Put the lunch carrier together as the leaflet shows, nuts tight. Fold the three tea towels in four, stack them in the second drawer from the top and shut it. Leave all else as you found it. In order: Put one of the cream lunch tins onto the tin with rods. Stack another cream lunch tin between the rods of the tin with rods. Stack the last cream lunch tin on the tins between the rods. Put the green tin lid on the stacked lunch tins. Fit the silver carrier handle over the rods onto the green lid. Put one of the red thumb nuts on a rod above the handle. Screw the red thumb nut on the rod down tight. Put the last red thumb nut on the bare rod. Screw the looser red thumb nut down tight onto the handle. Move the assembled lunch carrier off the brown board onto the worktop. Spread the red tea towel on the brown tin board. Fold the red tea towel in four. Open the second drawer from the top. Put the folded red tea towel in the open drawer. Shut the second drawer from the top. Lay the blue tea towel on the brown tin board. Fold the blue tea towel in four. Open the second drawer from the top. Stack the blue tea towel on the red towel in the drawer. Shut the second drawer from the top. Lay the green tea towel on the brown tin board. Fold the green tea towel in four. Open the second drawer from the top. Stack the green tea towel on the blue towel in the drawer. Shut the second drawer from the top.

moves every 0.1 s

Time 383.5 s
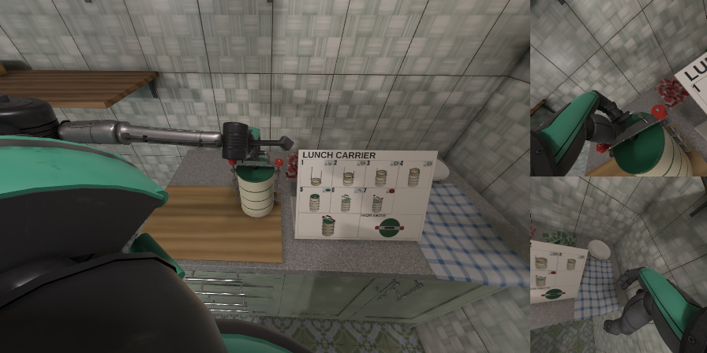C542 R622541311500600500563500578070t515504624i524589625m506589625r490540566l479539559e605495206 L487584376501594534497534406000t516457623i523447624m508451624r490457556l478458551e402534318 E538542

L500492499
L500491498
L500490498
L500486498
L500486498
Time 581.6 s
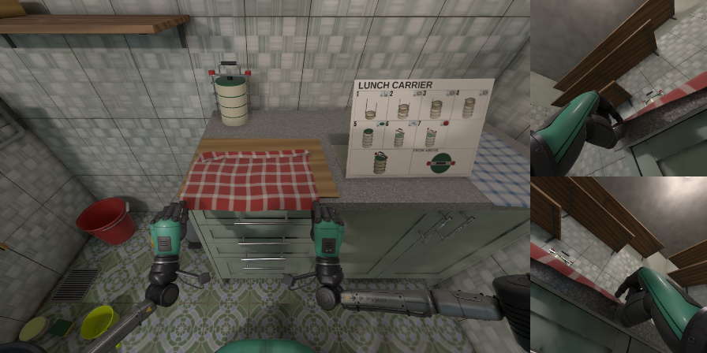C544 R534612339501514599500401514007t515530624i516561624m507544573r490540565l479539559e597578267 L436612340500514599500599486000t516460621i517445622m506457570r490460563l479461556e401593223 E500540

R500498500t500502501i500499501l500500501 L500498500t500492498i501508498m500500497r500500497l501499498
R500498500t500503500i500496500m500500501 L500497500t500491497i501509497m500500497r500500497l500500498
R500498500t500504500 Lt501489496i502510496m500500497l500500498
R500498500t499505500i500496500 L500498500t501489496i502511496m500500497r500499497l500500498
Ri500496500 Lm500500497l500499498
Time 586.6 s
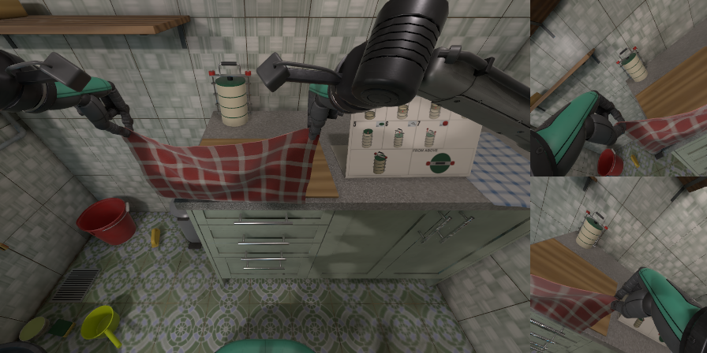C543 R521548339500596527500473596000t515540625i516553626m506545563r490543556l478542551e600537288 L425547339500596527499527404000t517457622i519446624m506455563r490457556l478458551e371542247 E500540

R500524526 L501523526502500499500
R500523527502500500500 L500522526502500500500
R500522525e499507500 L500521525502500500500
R501521524502500500500 L501521525502500500500
R501521525502500500500 L501521525502500500500
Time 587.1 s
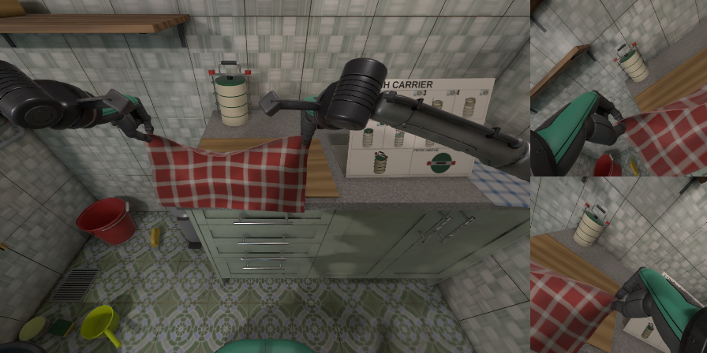C544 R521560352501596530500470596000t515540625i516553626m506545563r490543556l478542551e600542287 L425560353501596530499530404000t517457622i519446624m506455563r490457556l478458551e375553254 E500540

R500522526502500500500 L501522526502500500500
R499522526502500501500 L501522526502499500500
R500523525502500501500 L500522525503499500500
R501521525502500500500 L500520526503500500500
R500520526502500500500 L500520526502500500500
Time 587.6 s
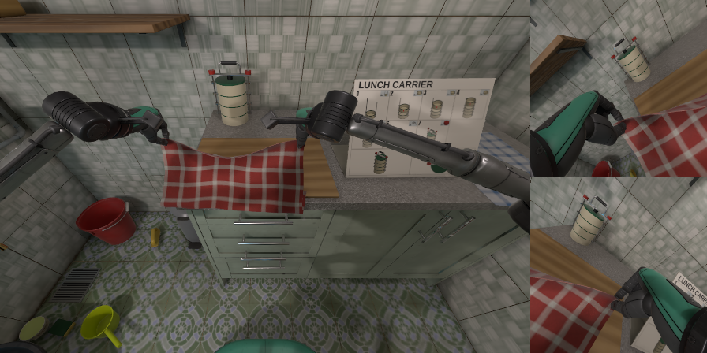C544 R521572366500595532500468595000t515540625i516553626m506545563r490543556l478542551e596547288 L425572367500595533500533405000t517457622i519446624m506455563r490457556l478458551e381562260 E500540

R500519528503500500500e491505505 L501518528502500500500
R500518529503500500500e491504505 L500517529503500500500
R500515529e489505506 L500515530503500500500
R500514530502500500500e487505507 L500514530
R500512531503500500500e486504508 L500511531503499500500
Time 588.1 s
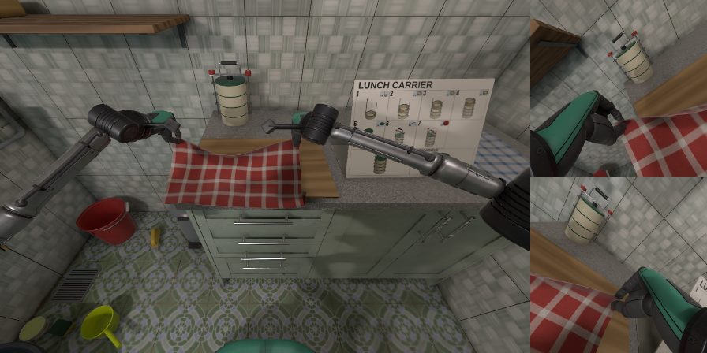C544 R521582382501594535500465594000t515540625i516553626m506545563r490543556l478542551e590550292 L425581383500594535499535406000t517457622i519446624m506455563r490457556l478458551e390568269 E500540

R500510532503500501500e485503508 L501510532
R500509532503500501500 L501509532503500500500
R500507532 L500507533503500500500
R500508532503500500500 L500508533503500500500
R500507533 L500508533503500500500
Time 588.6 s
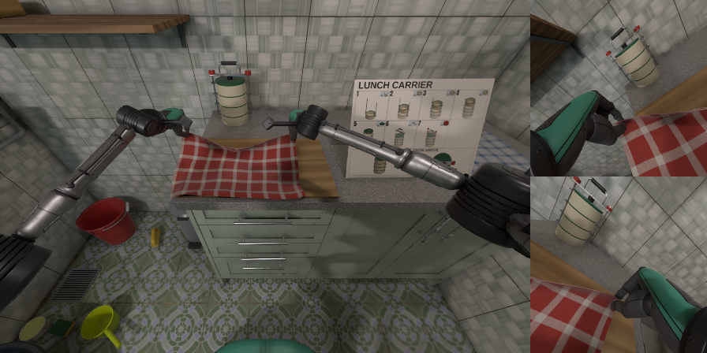C544 R521587400500592539500461592000t515540625i516553626m506545563r490543556l478542551e581552296 L426587400500592539499539408000t517458622i519446624m506455563r490457556l478458551e400569280 E500540

R500508530503500500500 L500508530503499500500
R500506527 L500506527503499500500
R500505521502501500500 L500504521
R500501514 L499502514
R500500507 L499501507501500500500
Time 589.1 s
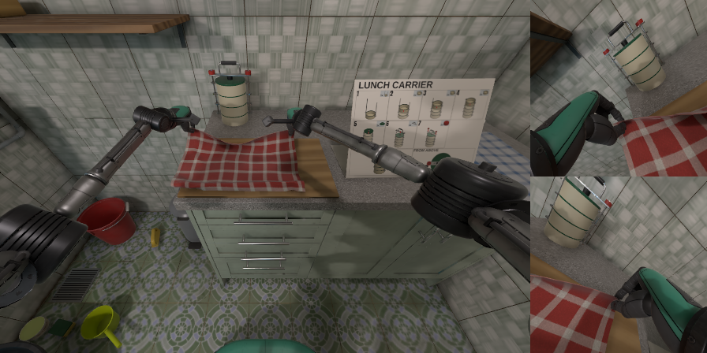C544 R521591412501591542500458591000t515540625i516553626m506545563r490543556l478542551e570552300 L426591413500591542500542409000t517458622i519446624m506455563r490457556l478458551e410566288 E500540

R500499502501500500500
hold
hold
hold
hold
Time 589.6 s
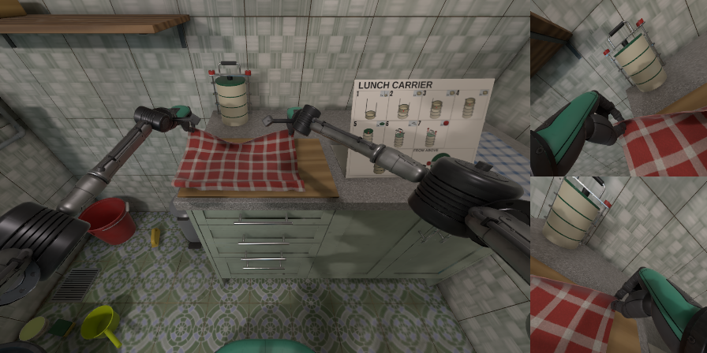C544 R521591413501591542500458591000t515540625i516553626m506545563r490543556l478542551e569552300 L425591414500591542500542409000t517458622i519446624m506455563r490457556l478458551e410566288 E500540

R500500500
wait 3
R500498498 L500498498
R501496495 L500496496
R502492491e513495497 L499492491
R503488487 L499488487
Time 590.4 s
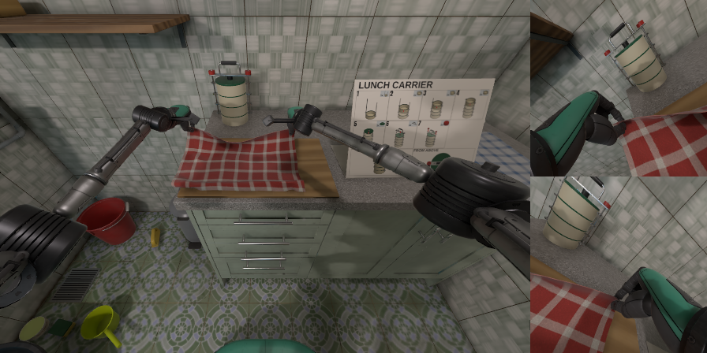C544 R521589411501591543500457591000t515540625i516553626m506545563r490543556l478542551e572552299 L425589412500591542500542409000t517458622i519446624m506455563r490457556l478458551e408566287 E500540

R503485484 L499485483
R503484481 L499485480
R503485479 L499485478
R503487477501500500500 L499488477501500500500e481501484
R502490476502500500500 L499491476502500500500
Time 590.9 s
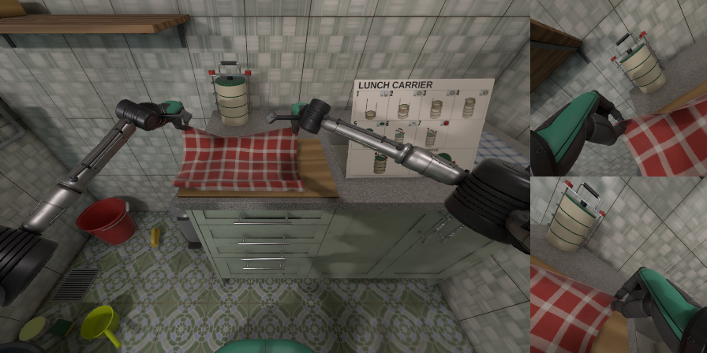C544 R523582401501590544501456590000t515540625i516553626m506545563r490543556l478542551e582550296 L425581402500590544500544410000t517458622i519446624m506455563r490457556l478458551e400568280 E500540

R501493475503500500500 L499493474503500499500
R500496474503500500500 L499495473503500499500
R499498473503500500500 L500498473503500500500
R499500473503499500500e516502489 L500501474503500500500
R500502474504500500500e515502489 L500503474504501500500
